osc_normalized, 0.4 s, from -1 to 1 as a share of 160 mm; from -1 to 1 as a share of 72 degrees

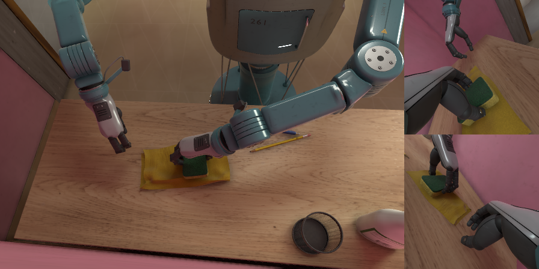R 520 -384 68, 0 0 -100, 94 34 0, 26, tips 15 26 125, 21 68 125, 4 68 125. L 552 -201 29, 2 -15 -99, -15 98 -15, 53, tips 15 -12 125, 21 -80 126, 4 -80 126. Camera 794 -104 717, -41 -11 -91, -9 99 -8

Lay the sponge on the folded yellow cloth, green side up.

[0.000, 0.000, 0.000, 0.000, 0.000, 0.000, 0.45, 0.000, 0.000, 0.000, 0.000, 0.000, 0.000, 0.000, 0.000, 0.000, 0.040, -0.022, -0.003, 0.000, 0.000, 0.000, 0.21, 0.000, 0.000, 0.000, 0.000, 0.000, 0.000, 0.000, 0.000, 0.000]
